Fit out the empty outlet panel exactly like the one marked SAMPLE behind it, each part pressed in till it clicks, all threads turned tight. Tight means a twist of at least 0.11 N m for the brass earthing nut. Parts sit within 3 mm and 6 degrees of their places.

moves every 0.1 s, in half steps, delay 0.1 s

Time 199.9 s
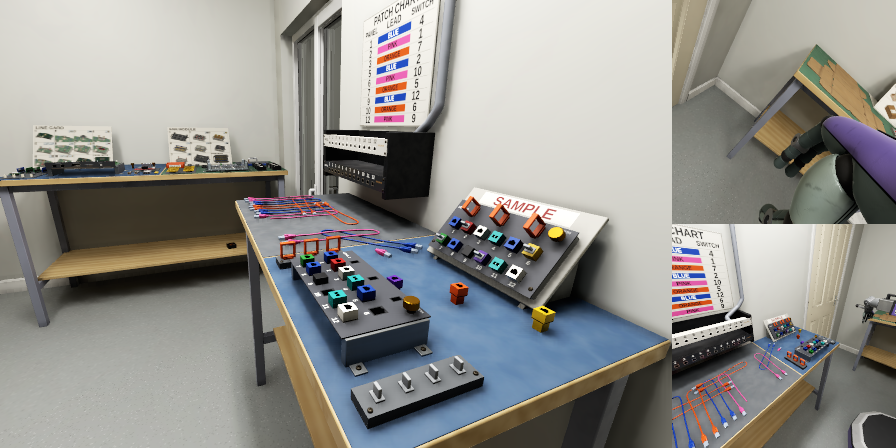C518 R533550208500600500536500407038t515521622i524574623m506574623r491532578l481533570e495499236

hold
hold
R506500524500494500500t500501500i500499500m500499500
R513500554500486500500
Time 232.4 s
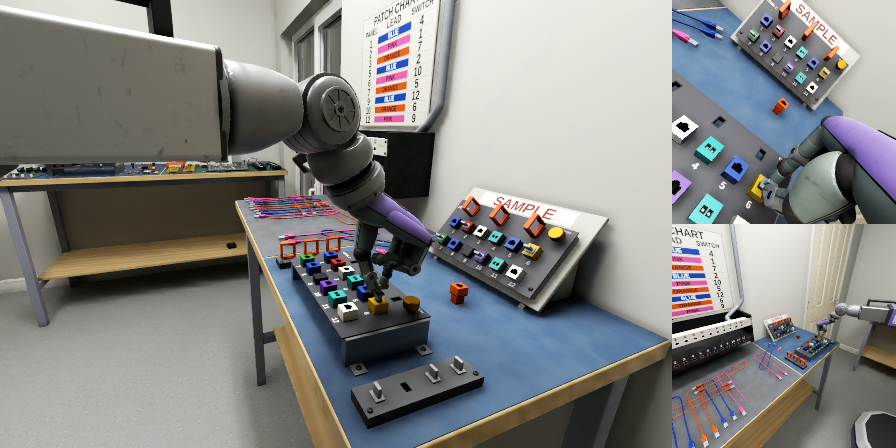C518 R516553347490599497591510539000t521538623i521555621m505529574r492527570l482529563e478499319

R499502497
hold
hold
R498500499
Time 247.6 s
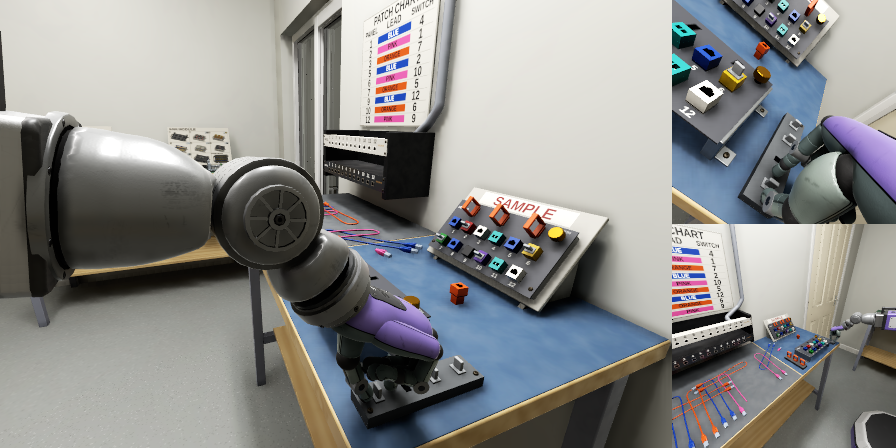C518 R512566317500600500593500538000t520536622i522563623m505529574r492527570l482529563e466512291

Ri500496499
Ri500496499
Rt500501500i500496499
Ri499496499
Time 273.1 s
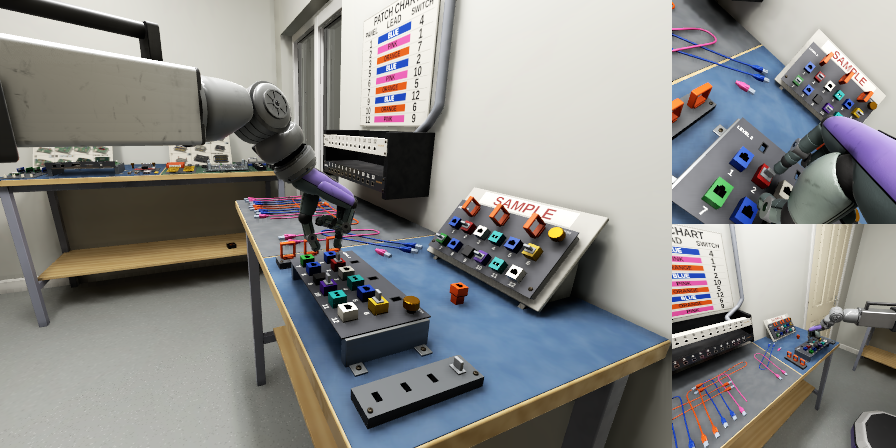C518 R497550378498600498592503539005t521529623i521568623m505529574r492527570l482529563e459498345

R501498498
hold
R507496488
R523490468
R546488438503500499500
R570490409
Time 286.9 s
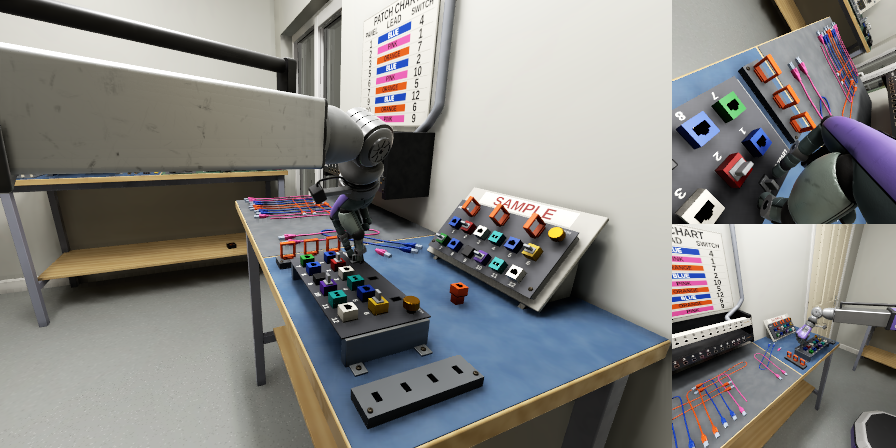C518 R511559391531595499459514590002t521530623i521564623m505529574r492527570l482529563e491505350

Ri499503501
R499494497i499500500
R499486497i501500500
R499476497
R499464497
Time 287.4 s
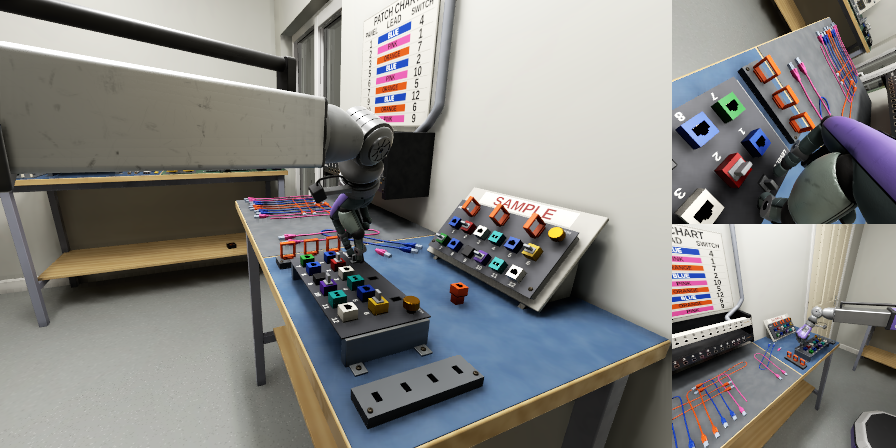C518 R511558390531595499459514590002t521529623i521565623m505529574r492527570l482529563e491503350

R499466497
hold
hold
hold
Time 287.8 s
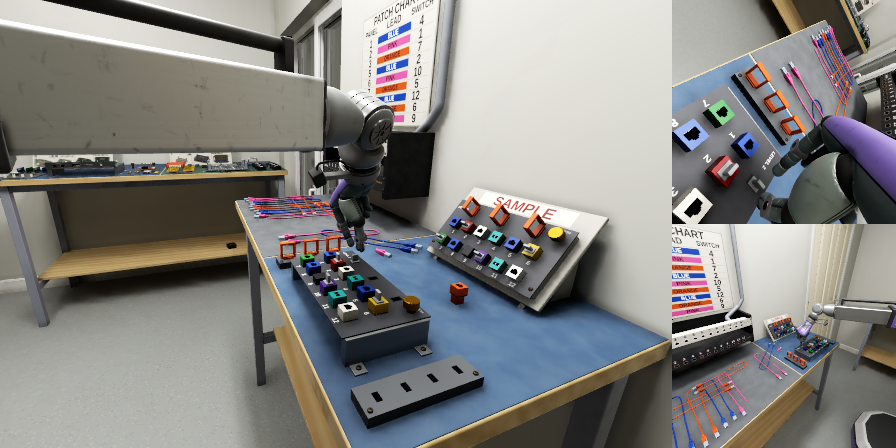C518 R511553390531595499459514590002t521529623i521565623m505529574r492527570l482529563e491500350

R501500498501502509500
R503502497500504522500
R508504497501506535500
R508506497504508540500
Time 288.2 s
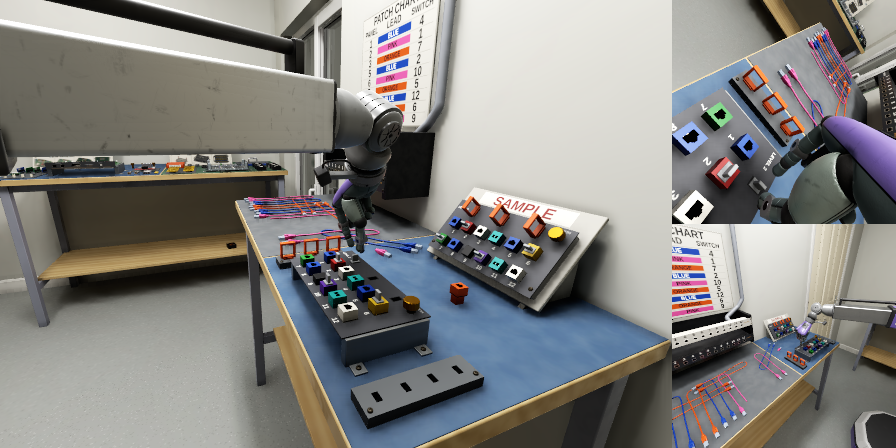C518 R511554390519598499459509591002t521529623i521565623m505529574r492527570l482529563e497501350

R506506496503506536500
R504504495502504527500
R501500496501502515500
hold
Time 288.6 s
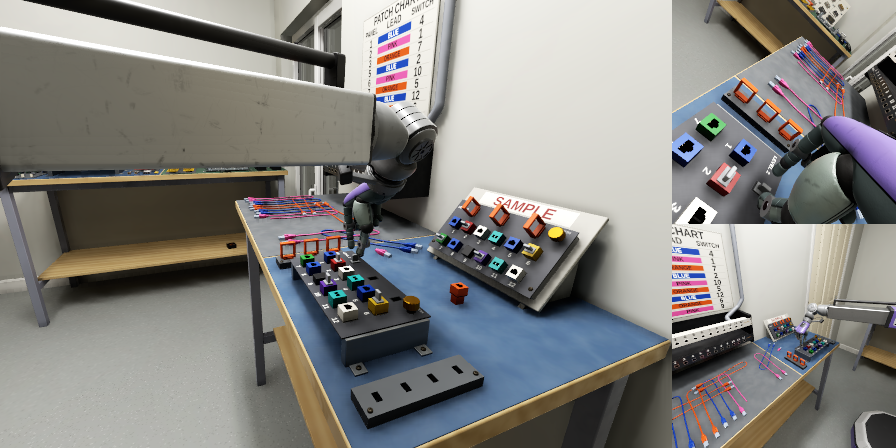C518 R511555390500600500461500592002t521529623i521565623m505529574r492527570l482529563e506504350

hold
hold
R499506497501502498500
R501516498501504498500
R501518498
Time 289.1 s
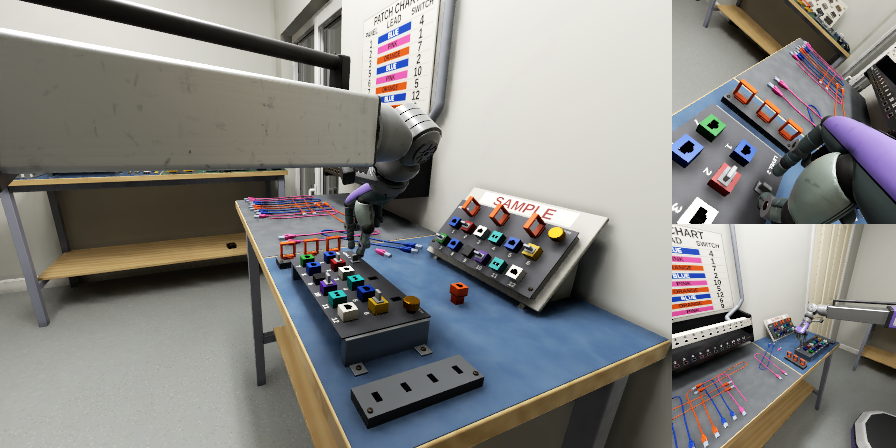C518 R511556390500600500462500593002t521529623i521565623m505529574r492527570l482529563e506505349

R499514497
hold
R499502497
hold
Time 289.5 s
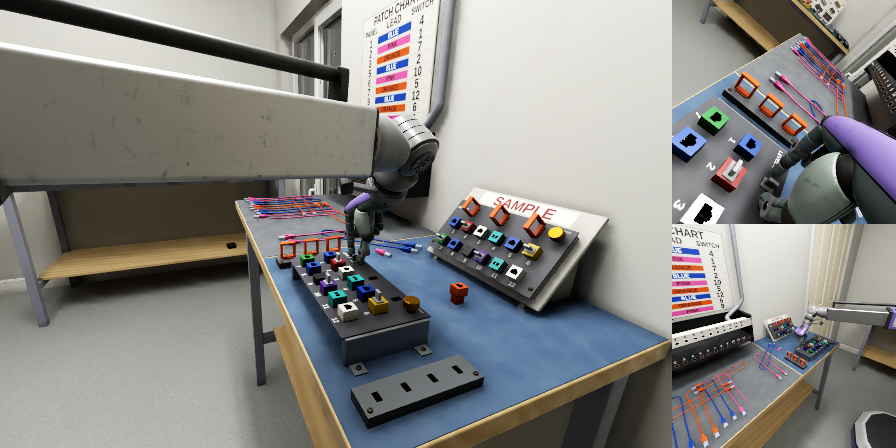C518 R512559390500600500463500593002t521529623i521565623m505529574r492527570l482529563e506507349

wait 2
Rt499506500i500496500
hold
Rt499506499i500495499
Rt500507499i500495499
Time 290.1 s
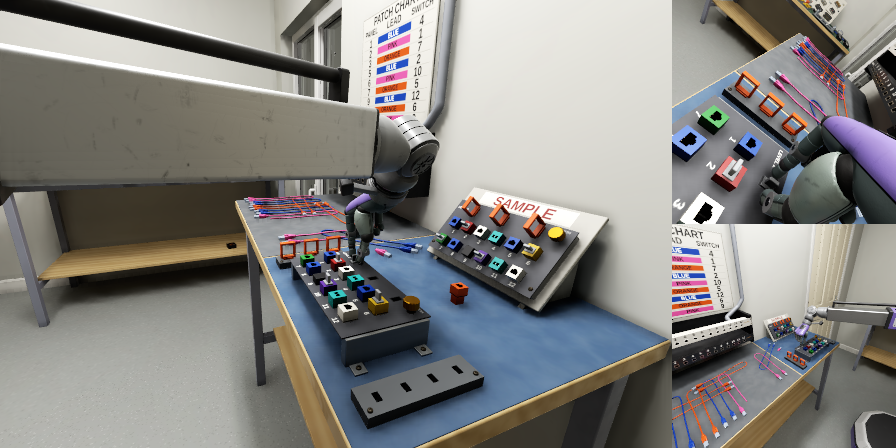C518 R512559390500600500463500593000t520535623i521561622m505529574r492527570l482529563e506507349

Rt501507499i500496499
Rt501505499i500496499
Ri500496499
Rt500502499i499496499
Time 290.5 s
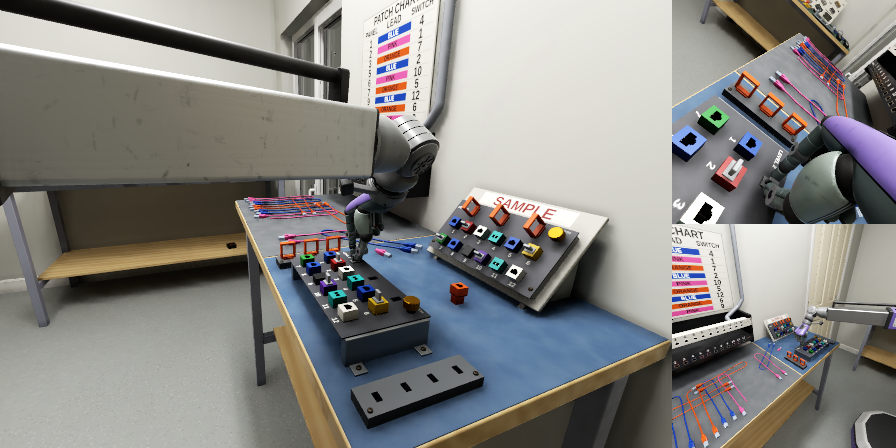C518 R512559390500600500463500593000t521540622i522557622m505529574r492527570l482529563e506507349

Rt501504499i499496499
Rt501505499i499496499
Rt502507498
hold
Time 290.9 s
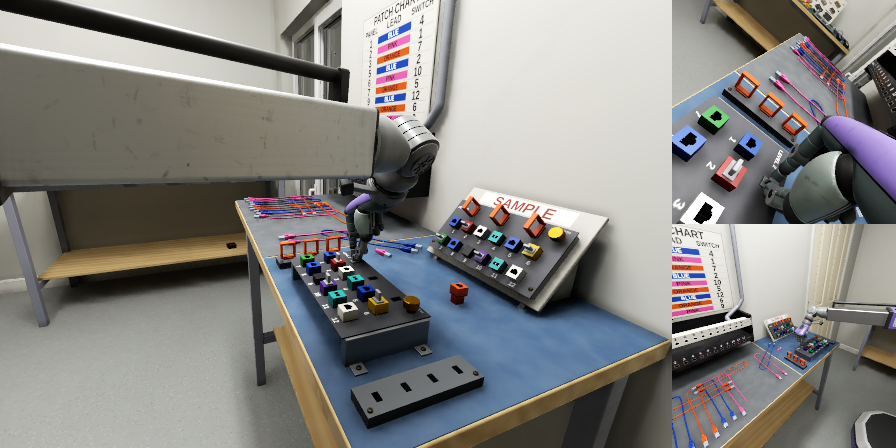C518 R512559390500600500463500593000t521540622i521556621m505529574r492527570l482529563e506507349

Ri500496499
R496494499
R496490499
R499484497
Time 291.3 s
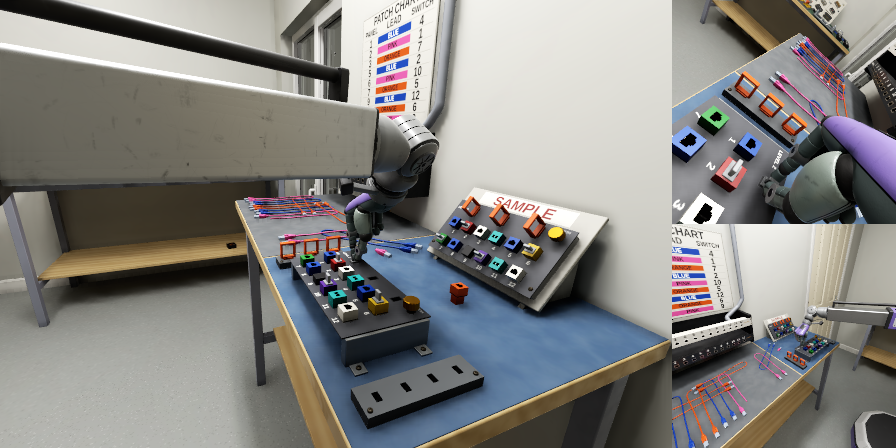C518 R511558390501600500463500593000t521541622i521556621m505529574r492527570l482529563e505506349

R499480497
R495474496502510501500
R487470495502528501500
R478466491500548500500
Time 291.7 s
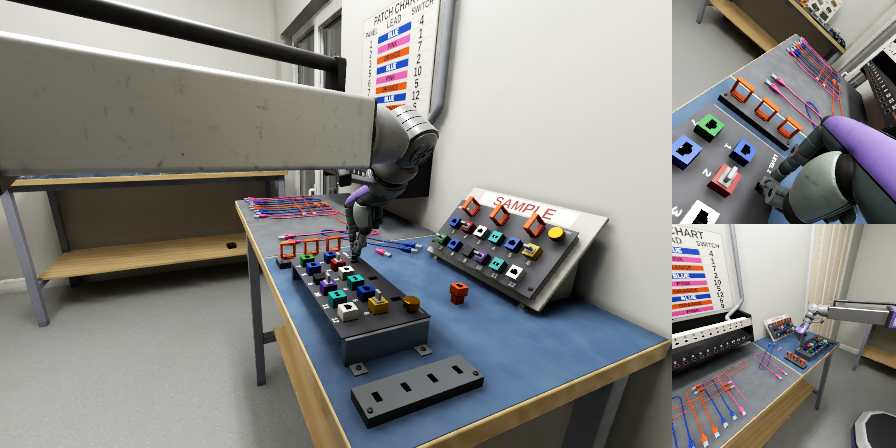C518 R511555390500600501470500595000t521541622i521556621m505529574r492527570l482529563e503503348

R468466490500564500500
R461470489500574500500
R458476488500578500500
R458482488500580500500
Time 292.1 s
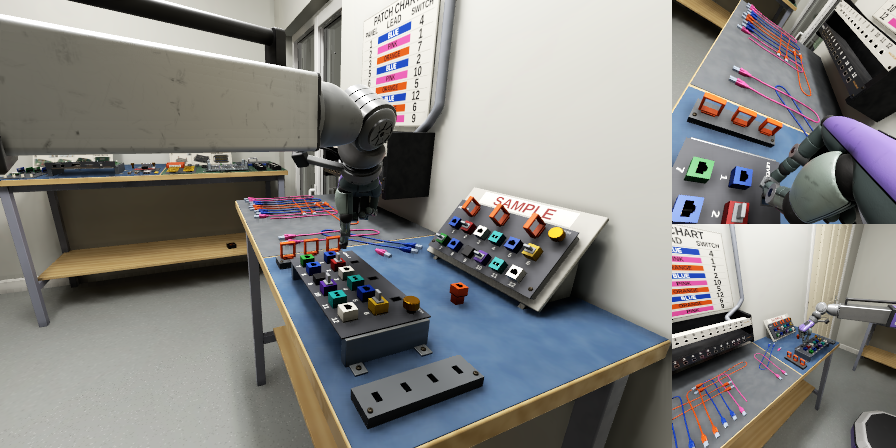C518 R504549388499600500517500599000t521541622i521556621m505529574r492527570l482529563e485498343

R456488487501580498500
R456494487501580498500
R454498486501580498500
R454504486500578500500
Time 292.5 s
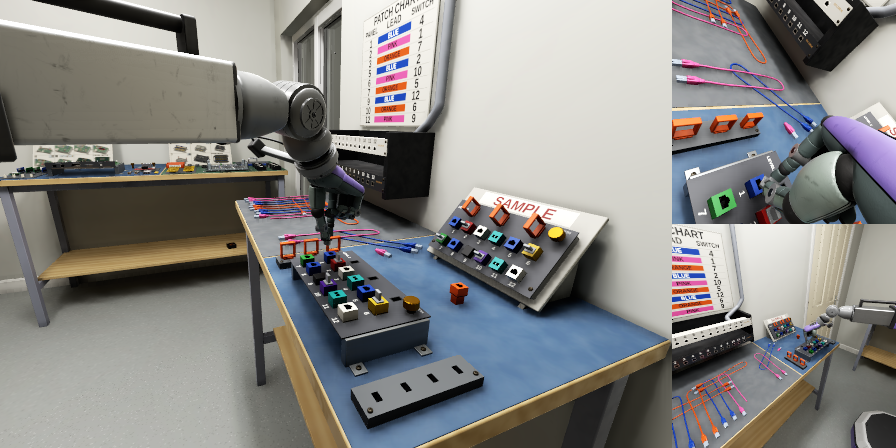C518 R496548386499600500565500576000t521541622i521556621m505529574r492527570l482529563e465497343

R456510487500574500500
R465514491498562499500
R475516492498546499500
R484512496498528499500
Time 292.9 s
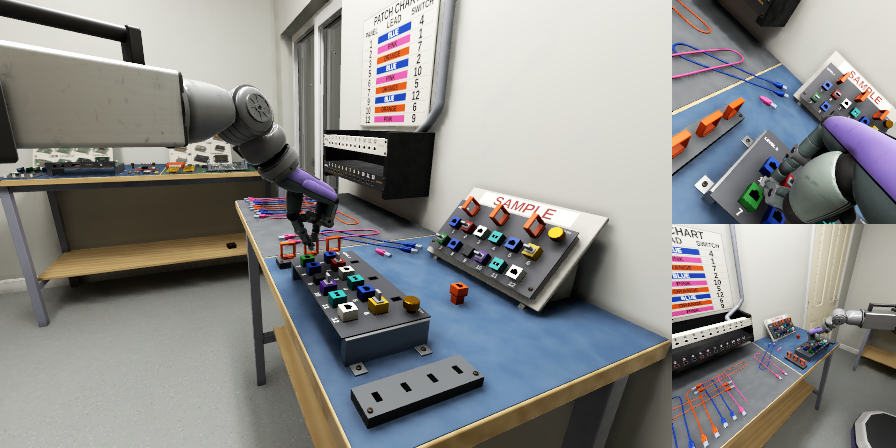C518 R489551384500600501590500543000t521541622i521556621m505529574r492527570l482529563e451500348

hold
hold
hold
R501502498497496503500
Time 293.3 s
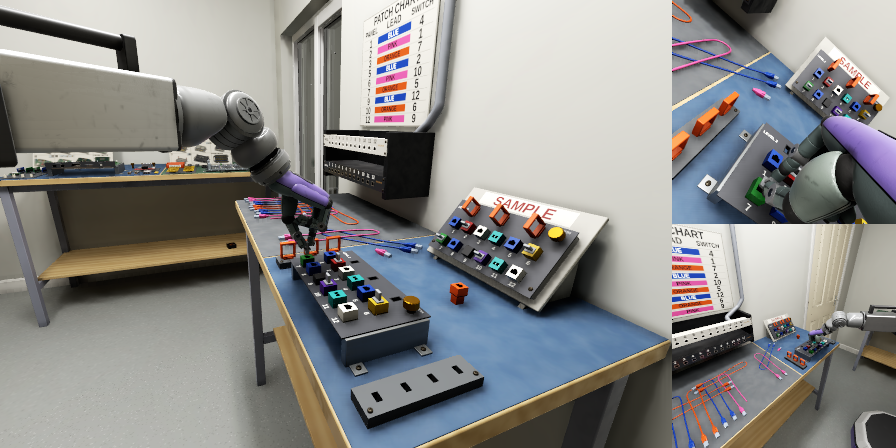C518 R488551384500600500593500538000t521541622i521556621m505529574r492527570l482529563e450500349

R501506496493494506500
R501506496
R499504497
R499504497
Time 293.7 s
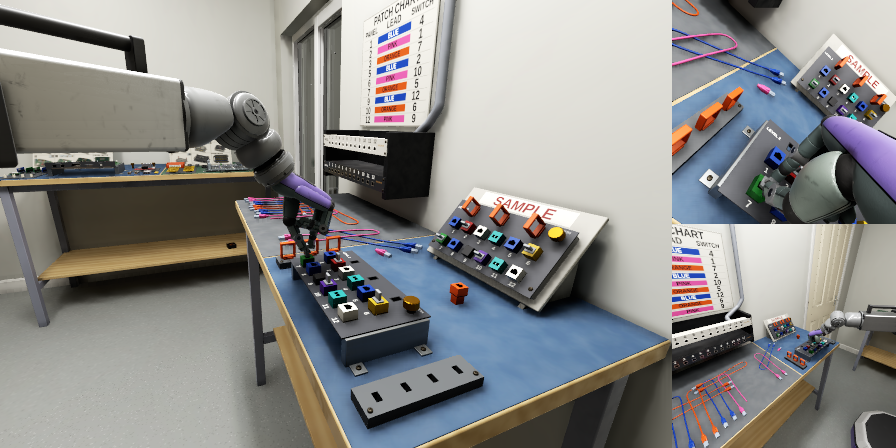C518 R488553384497600497592504540000t521541622i521556621m505529574r492527570l482529563e451501349

hold
R501502498
hold
hold
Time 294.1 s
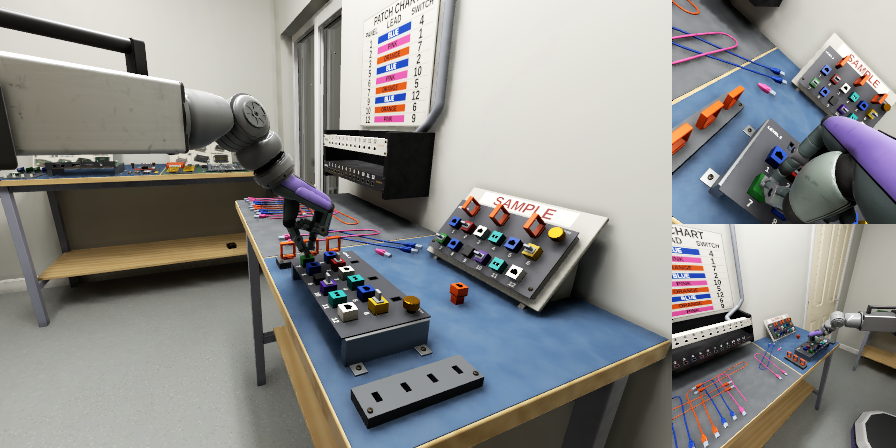C518 R488553384497600497592504540000t521541622i521556621m505529574r492527570l482529563e451501350

hold
R499504497
R498508499
R498510499
R500510500
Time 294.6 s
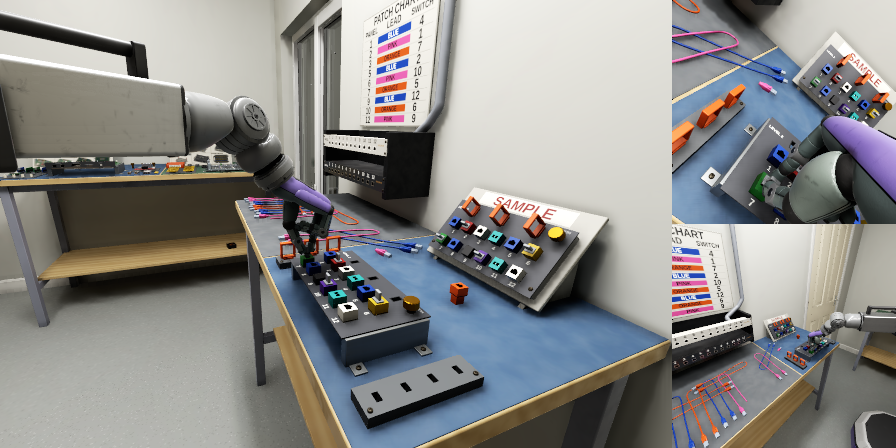C518 R488555384497600497592504540000t522541622i521556621m505529574r492527570l482529563e451502350

hold
Rt499500500i500499500
hold
Rt500501500
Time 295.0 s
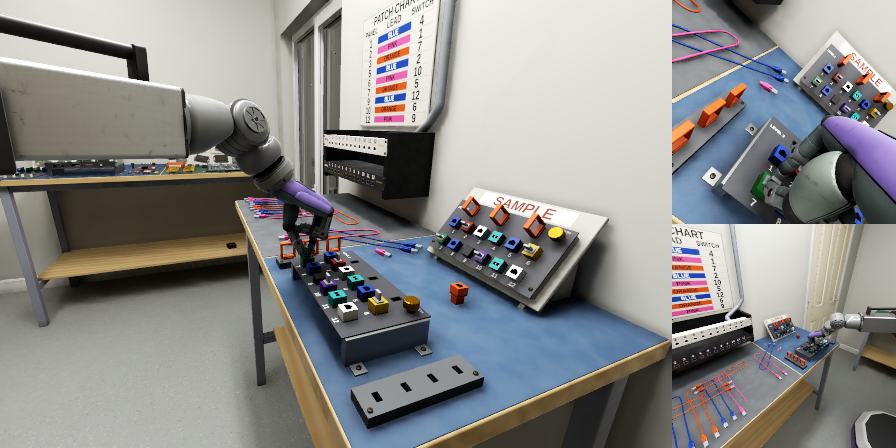C518 R488555384497600498592503540000t522540622i521556621m505529574r492527570l482529563e451503350

Rt501501499
R499508497
R499514497
R499520497
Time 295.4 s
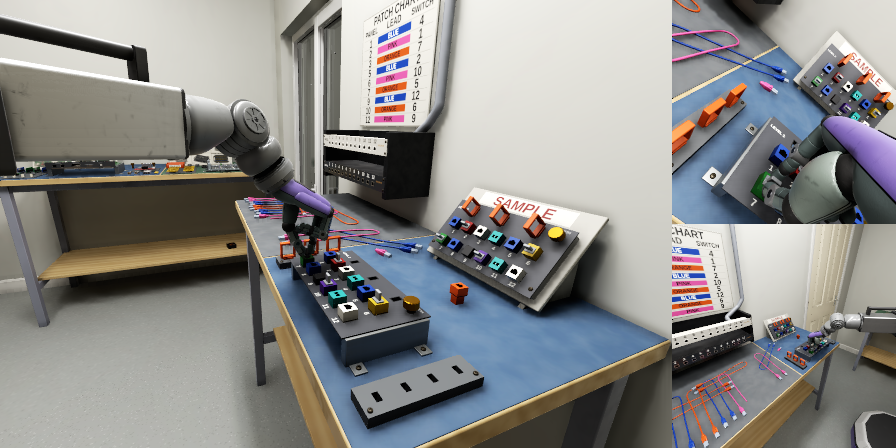C518 R488556384497600498592503540000t522540621i521556621m505529574r492527570l482529563e451503350

R499524497
R499520497
Rt501501500
R499514497t502501500
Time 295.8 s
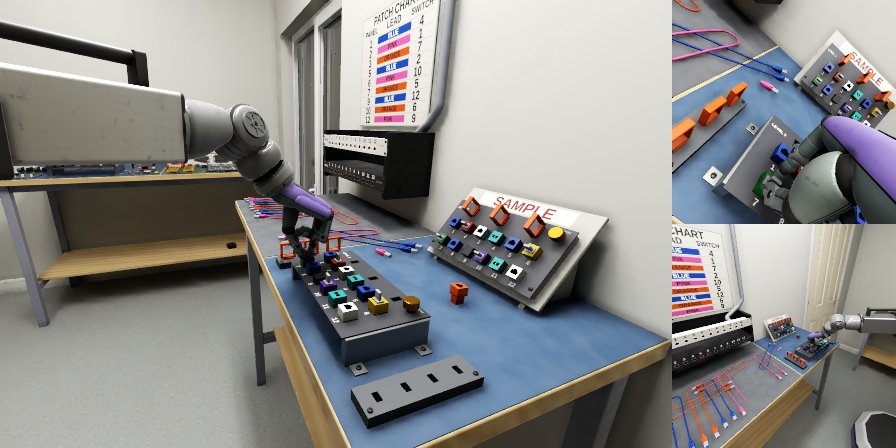C518 R488556384498600498592503540000t522539622i521556621m505529574r492527570l482529563e451504350

R499502497
R499496497t503501500
R499496497
R499496497
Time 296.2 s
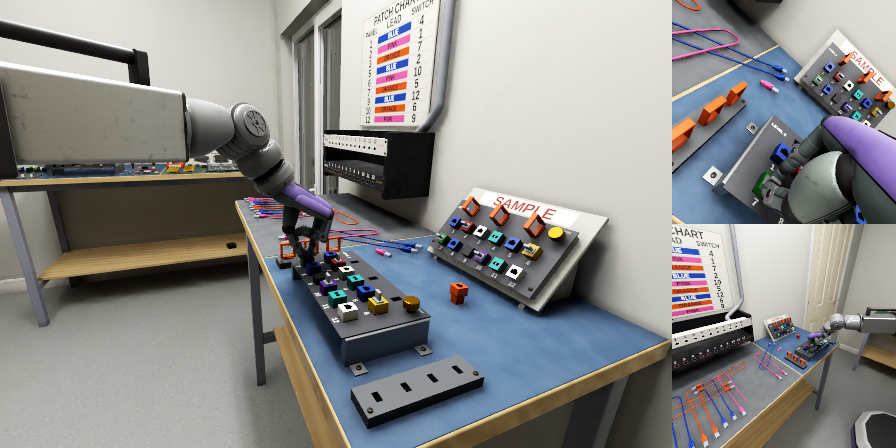C518 R488556384497600498592503540000t524539622i521557622m505529574r492527570l482529563e451503350

Rt500501500
Rt498501500
Rt500496500i500502500
Rt501496500
hold
Rt500495500i499502500
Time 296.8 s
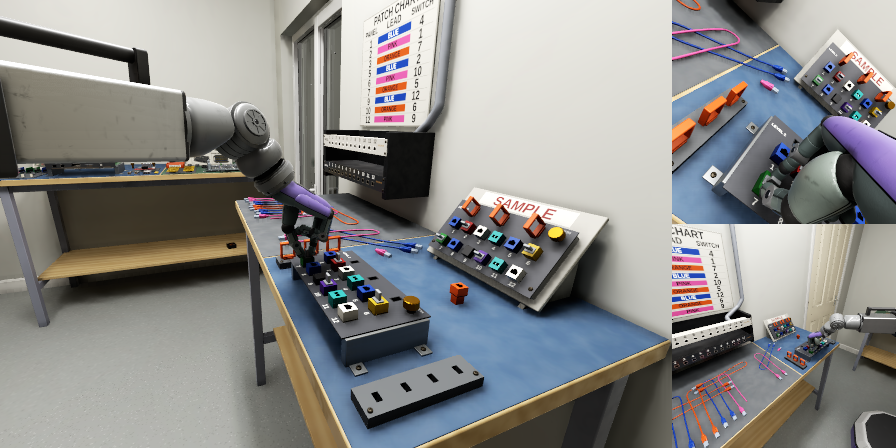C518 R488556384497600497592504540000t524536622i521558622m505529574r492527570l482529563e451503350

Rt499495500
Rt499494500i500502500
Rt498495501
Rt498497500i501502500
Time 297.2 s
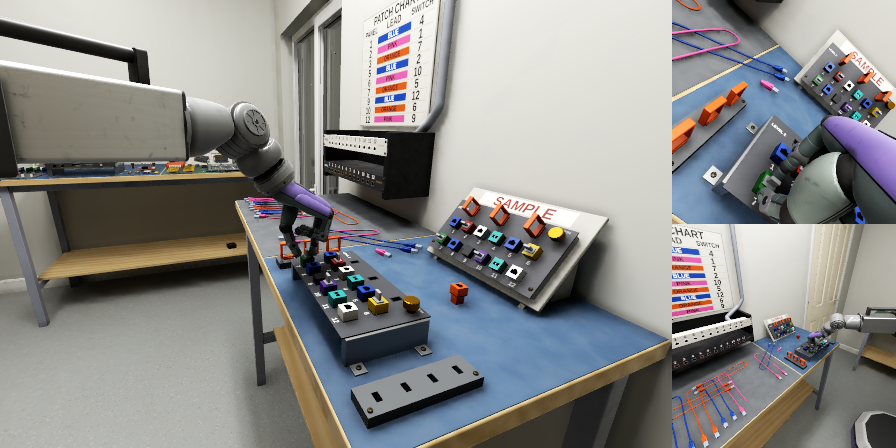C518 R488556384497600497592504540000t524531622i520560622m505529574r492527570l482529563e451503350

Rt498499500i500503500
Rt498500500i500504501
Ri500502500
hold
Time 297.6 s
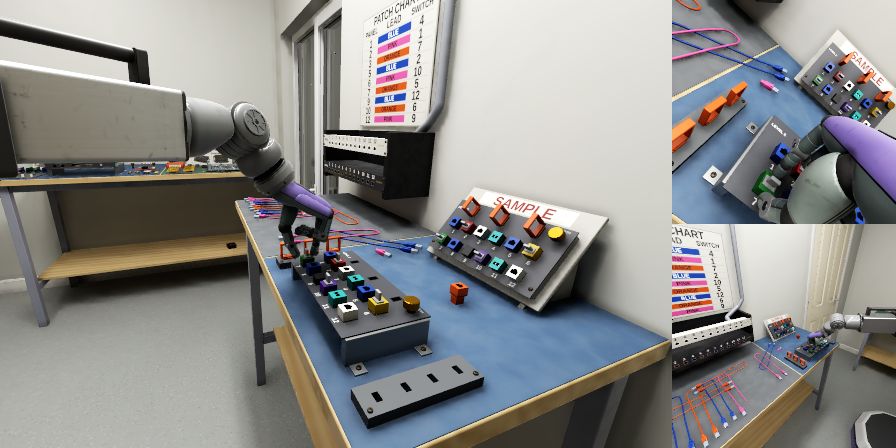C518 R488556384497600497592504540003t521529622i521564623m505529574r492527570l482529563e451503350

Ri500501500
Ri500499500
R499490497i500498500
R496478499i500499500
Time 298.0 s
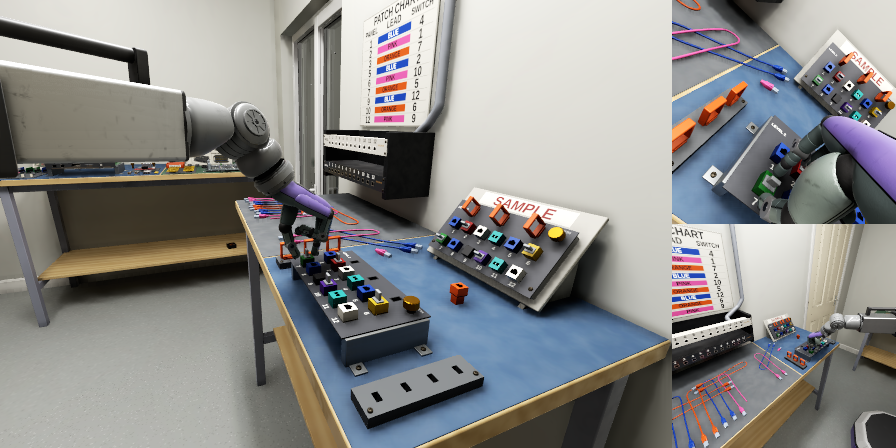C518 R488556384497600497592504540002t521529623i521563623m505529574r492527570l482529563e451503350

R489472496i500501500
R481474493
R478484489
R484492492i500499500
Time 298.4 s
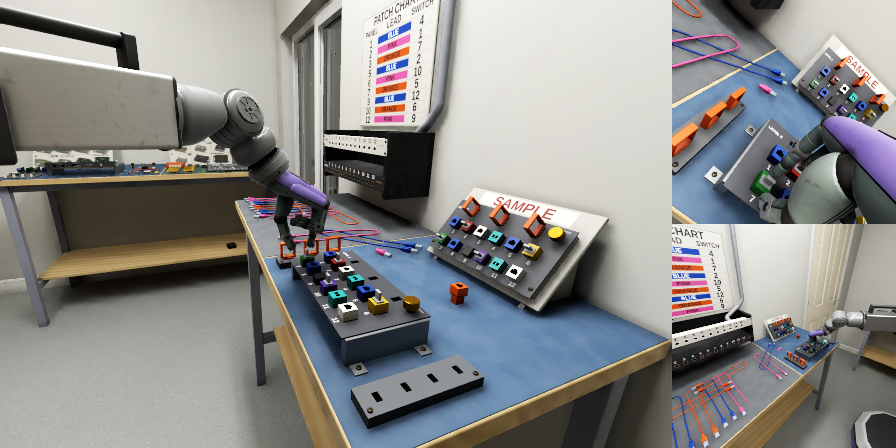C518 R485551383497600497592503540003t521529623i521564623m505529574r492527570l482529563e449499349

R490500494
R495506496
R499510497i500501500
R499514497
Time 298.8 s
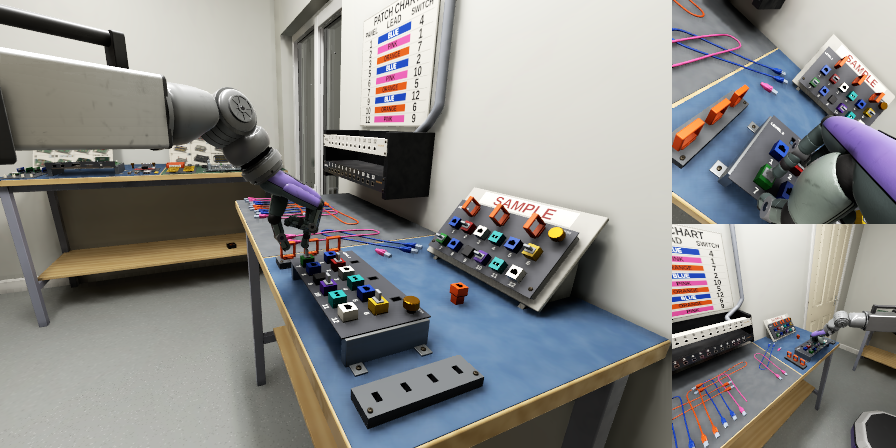C518 R484552382497600498592503540002t521529623i521563622m505529574r492527570l482529563e448500348

R499516497
R499516497i500501500
R499512497i500499500
R499500497i500498500
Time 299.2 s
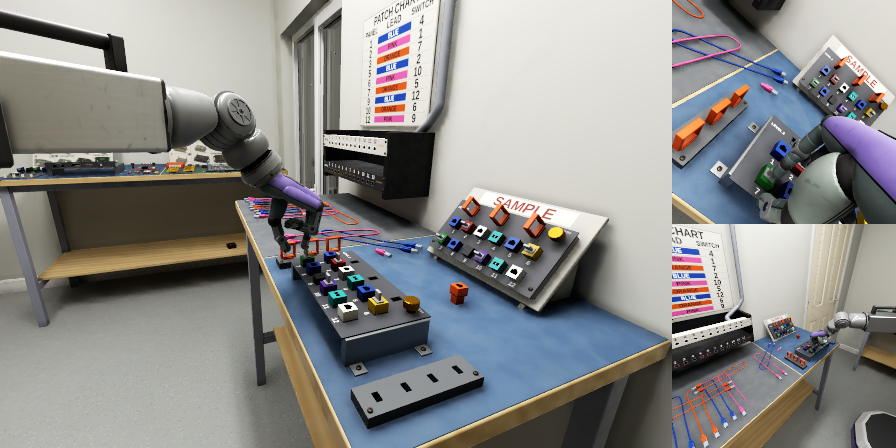C518 R484553383498600498592502540002t521529623i521562622m505529574r492527570l482529563e447501348

R499490497
R499482497i500499500
R500480496i500503501
Ri500504501
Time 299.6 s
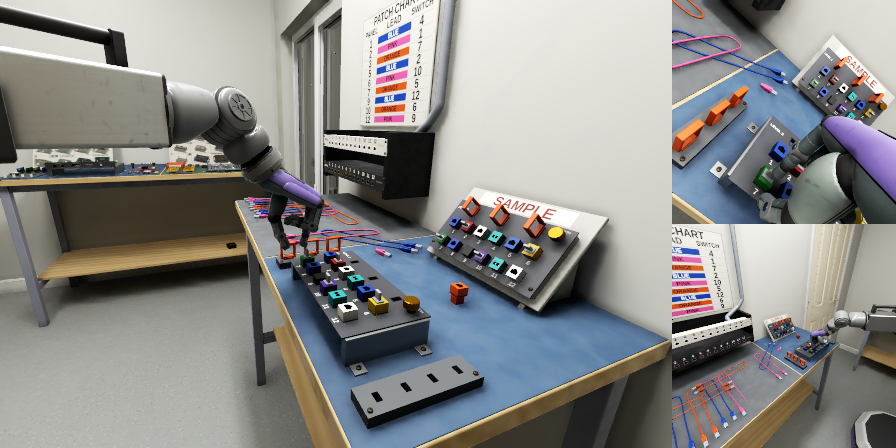C518 R484550382497600498592503540001t521529623i521562622m505529574r492527570l482529563e447499348

R501494498
Ri500502500
Ri500502500
hold
Rt499496501i500507501m500500501
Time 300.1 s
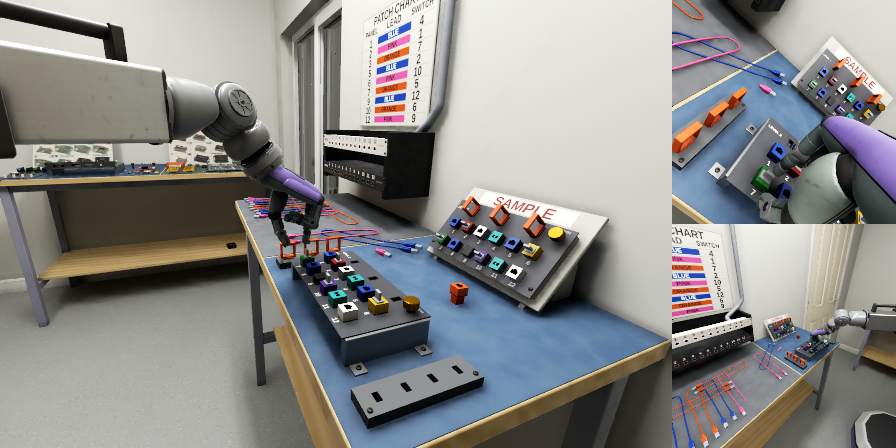C518 R484550382497600497592504540003t521529623i521566623m505529574r492527570l482529563e448498348

R499498497t497485502i498518500m501502504r499500500l501501501
Rt496471501i496529497m501503507r500501502l501501502
Rt495470499i495530495m501506510r500503506l501502504
Rt496475497i496521495m500504507r500503505
